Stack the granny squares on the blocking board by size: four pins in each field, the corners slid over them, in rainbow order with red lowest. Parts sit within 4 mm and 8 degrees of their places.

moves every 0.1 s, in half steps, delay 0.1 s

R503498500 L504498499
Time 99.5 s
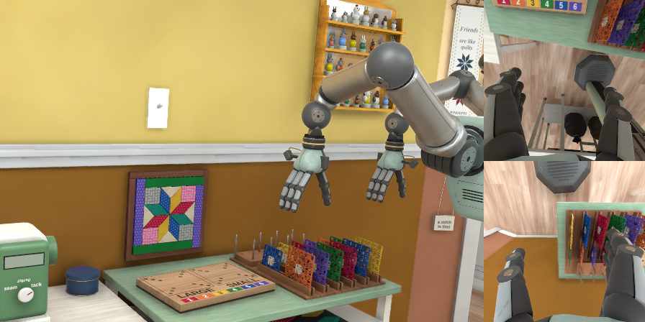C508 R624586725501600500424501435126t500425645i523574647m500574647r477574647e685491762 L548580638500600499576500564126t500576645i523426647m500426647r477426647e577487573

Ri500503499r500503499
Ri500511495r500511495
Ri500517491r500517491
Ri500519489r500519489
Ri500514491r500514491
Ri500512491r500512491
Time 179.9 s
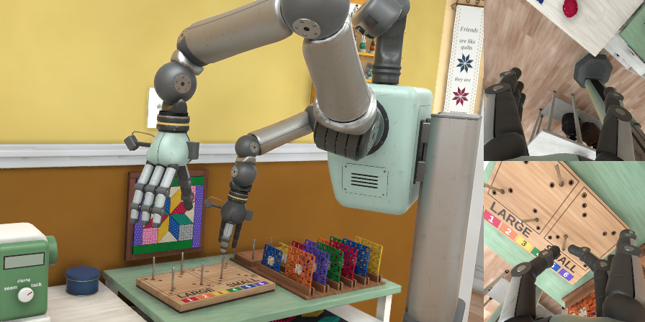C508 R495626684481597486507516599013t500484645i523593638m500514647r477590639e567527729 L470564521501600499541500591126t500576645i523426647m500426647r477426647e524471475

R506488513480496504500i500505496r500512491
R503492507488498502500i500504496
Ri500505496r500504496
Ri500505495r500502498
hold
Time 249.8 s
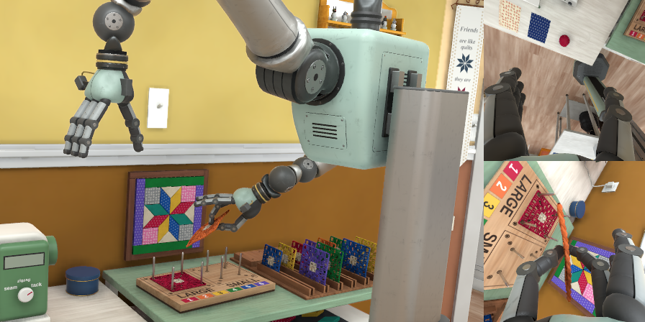C508 R480604666418556512444417504000t500491644i523580645m500510647r477583643e601536703 L437538535501600499562500578126t500576645i523426647m500426647r477426647e478446477

R431492476505522532500
R441506478505524532500
R455522482505522529500
R472544484505522529500
R484562490505524532500e453578410
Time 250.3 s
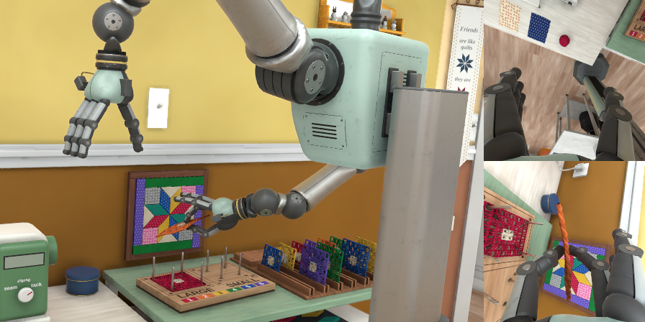C508 R467608662411535530467406510000t500491644i523580645m500510647r477583643e586556687 L437538535501600499562500578126t500576645i523426647m500426647r477426647e478446477

R497574493507522531500e458574400
R501572494507520528500e464566395
R503562495505516522500e469552401
R503546495503512516500e473536419
R503528497500508510500e482522445
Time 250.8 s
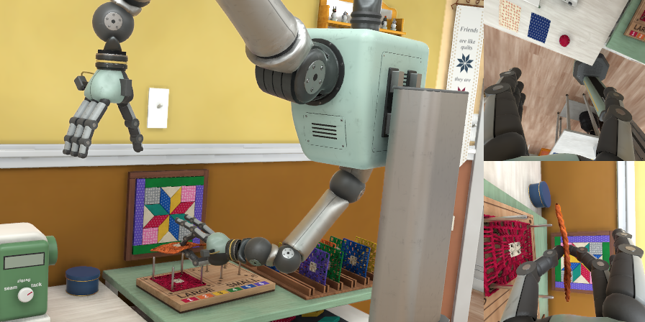C508 R466625661413513547491401511000t500491644i523580645m500510647r477583643e577572662 L437538535501600499562500578126t500576645i523426647m500426647r477426647e478446477

R502514499499504506500e489512470
R503506500
hold
hold
hold
hold
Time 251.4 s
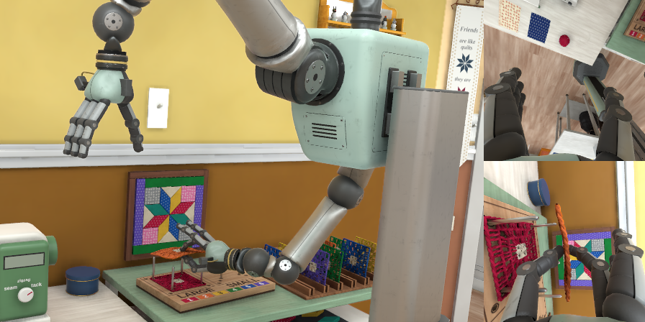C508 R466627661413511549493401511000t500491644i523580645m500510647r477583643e576573658 L437538535501600499562500578126t500576645i523426647m500426647r477426647e478446477

R501504502504502505500
R503510503506502508500
R504516502508500509500
R504520502509500511500
R503520500
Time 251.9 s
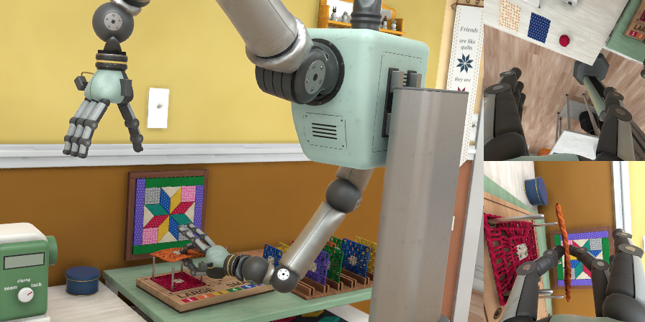C508 R466631662413502549500400505000t500491644i523580645m500510647r477583643e573576648 L437538535501600499562500578126t500576645i523426647m500426647r477426647e478446477

R503514500
R506514501
R504514502t500511495m500480489r500499500
R504514502499500498500
R502512499496500498500r500498501
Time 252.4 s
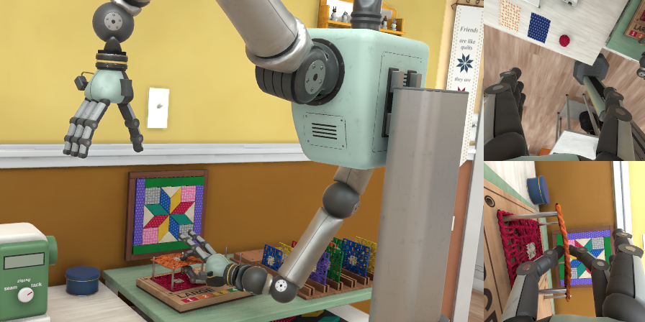C508 R467635662413502550501400505000t500491644i523580645m500509646r477582643e571576642 L437538535501600499562500578126t500576645i523426647m500426647r477426647e478446477

R502510499496500498500m500480490r500497501
hold
R503500500499500498500
Rr500498501
hold
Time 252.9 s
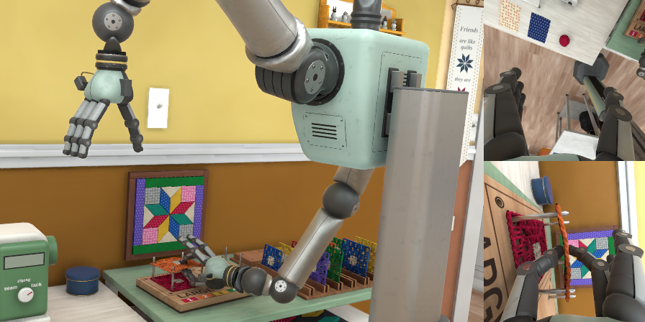C508 R466637662413504550499400507000t500491645i523580645m500509646r477578645e571576642 L437538535501600499562500578126t500576645i523426647m500426647r477426647e478446477

hold
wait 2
R503500500495500497500
R503504500491502492500
R501508502486500489500
R501510502482500484500t500508497m500485493
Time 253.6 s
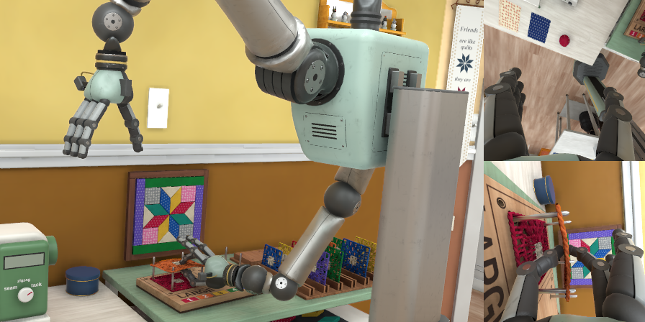C508 R466638661414512549494401514000t500491645i523580645m500509646r477578645e574576648 L437538535501600499562500578126t500576645i523426647m500426647r477426647e478446477

R501508504479500481500t500503499m500495498e518486560
R500506503478500482500t500499500m500501500e515484557
R500506503479500484500
R499504506478500482500t500499500
R499504506478498482500t500499500m500500499
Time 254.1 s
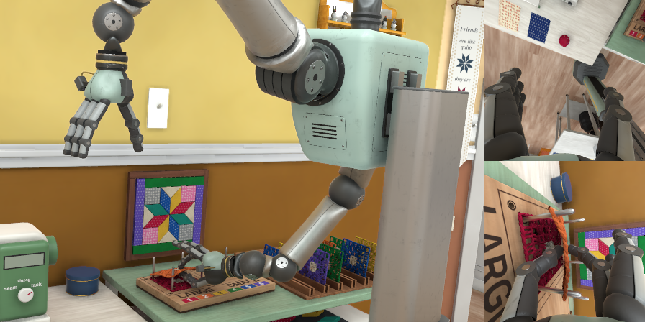C508 R466641662417534545479407531004t500490645i523580645m500511647r477578645e579572662 L437538535501600499562500578126t500576645i523426647m500426647r477426647e478446477

R500504503479498484500t500497500m500503500
R504504499479500484500t500492500i500507496m500507500r500508496
R509502492481500482500t500491499i500512492m500507500r500514492
R517502483483498485500t500494500i500516489m500504500r500516491e513490523
R525500474487500490500i500515489m500501500r500515490e514494514
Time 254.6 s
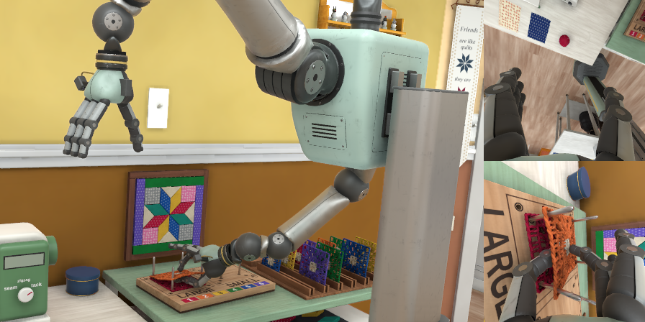C508 R467643661424555536464420548017t500483645i523588640m500517647r477586641e583569670 L437538535501600499562500578126t500576645i523426647m500426647r477426647e478446477

R532500466r500512491
R534500462499500498500i500506495r500508493
R522500477i500504497r500505495
hold
Rr500502499
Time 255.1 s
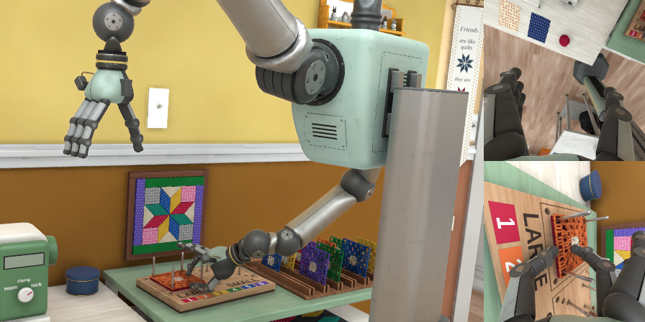C508 R473643654426559533462423551018t500482645i523601630m500517647r477601630e586570669 L437538535501600499562500578126t500576645i523426647m500426647r477426647e478446477

hold
R503498500
hold
R504494499500498500500
R503482500499496498500
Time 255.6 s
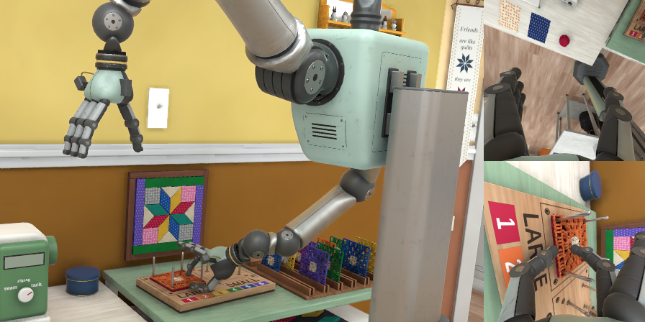C508 R473643654426559533461423551019t500481645i523602629m500517647r477603629e587570670 L437538535501600499562500578126t500576645i523426647m500426647r477426647e478446477

R501464502499492496500
R503444503499488493500e512472544
R511428507498484488500e524460558
R525424515499480486500e540454565
R548436528497476484500e558446566
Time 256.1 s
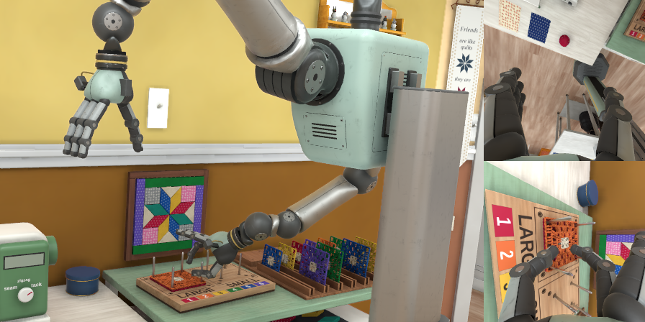C508 R475629654428565525450427547019t500481645i523602629m500517647r477602629e593561682 L437538535501600499562500578126t500576645i523426647m500426647r477426647e478446477

R572456542497474484500e574438563
R590476548497474484500e579430557
R600486553496476483500e578424552
R599488556496476483500e572420545
R601490558497476484500e569418537
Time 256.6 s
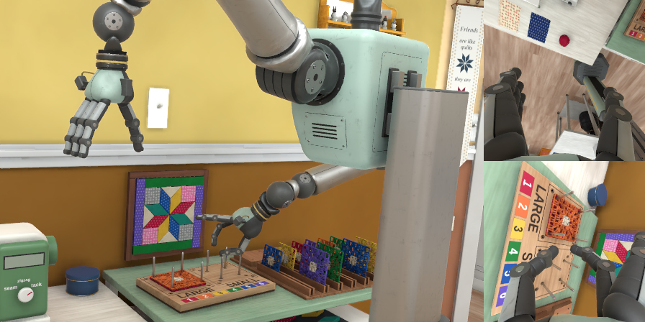C508 R496621666434575508431436533019t500481645i523602629m500517647r477602629e613542697 L437538535501600499562500578126t500576645i523426647m500426647r477426647e478446477

R601490555497476484500e562416529
R601490555496476483500
R599488556496476483500
R601490555497476484500
R597490553497476484500
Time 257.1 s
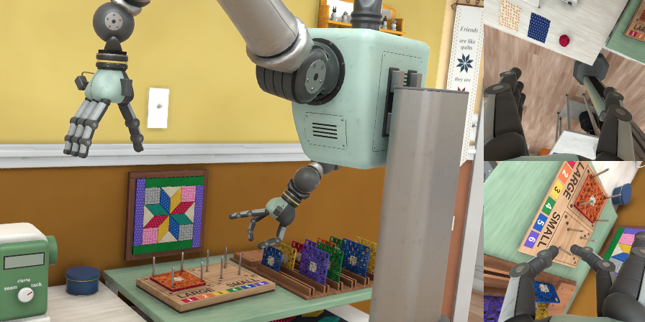C508 R523618681446584492416448517019t500481645i523602629m500517647r477602629e630520702 L437538535501600499562500578126t500576645i523426647m500426647r477426647e478446477

R597490553497476484500
R596488551497476484500
R595488554497476484500
R597488553497476484500
R598490552499476483500
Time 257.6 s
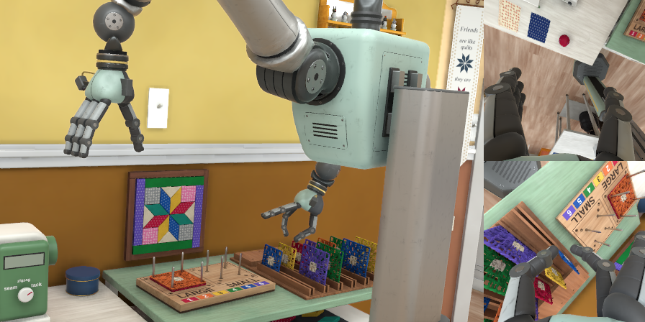C508 R552615697464591479407462495019t500481645i523602629m500517647r477602629e640507700 L437538535501600499562500578126t500576645i523426647m500426647r477426647e478446477

R597490553499476483500
R596490551497476484500
R594488550497478484500
R596488551499478483500
R597490553499476483500
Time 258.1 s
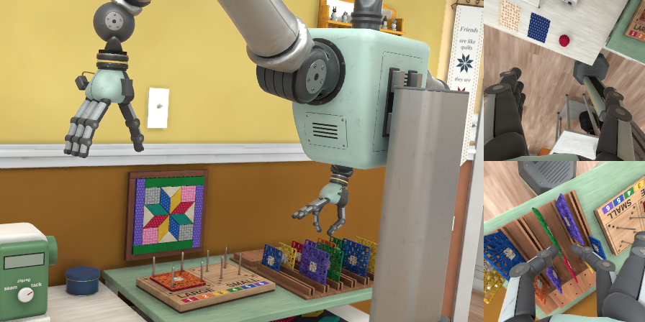C508 R579613712484595472406476474019t500481645i523602629m500517647r477602629e643501699 L437538536501600499562500578126t500576645i523426647m500426647r477426647e478446477

R597490550499476483500
R596490549499476483500
R594490550499476483500
R584500543497476484500
R569514534499478486500
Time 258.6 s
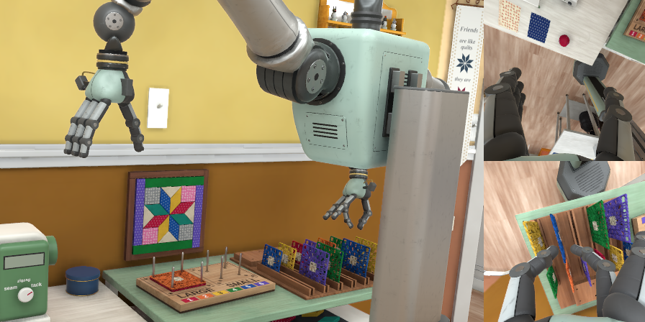C508 R603611725502595469411488456019t500481645i523602629m500517647r477602629e641503700 L437538536501600499562500578126t500576645i523426647m500426647r477426647e478446477

R547530524499480486500
R524540511500484487500
R508534504501490492500
R503522500502494496500
R500508497
